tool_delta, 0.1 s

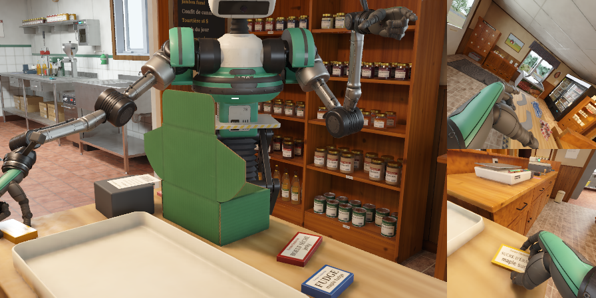R -470 389 915, 39 87 -31, -63 0 -78, 29, tips 15 16 124, 15 76 126, 6 43 67, -10 40 59, -21 40 53. L 396 -59 1099, -43 23 -87, -88 12 46, 72, tips 15 12 123, 16 -105 124, 6 -44 74, -10 -40 66, -21 -39 60. Base. Camera 403, 0 22 97, 100 0 0

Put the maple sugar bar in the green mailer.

R509489488500500500485t500509499i501491499m500500497r500501498l500501498 L500500500500500500499t500500500i500500500m500500500r500500501l500500500 B500500500
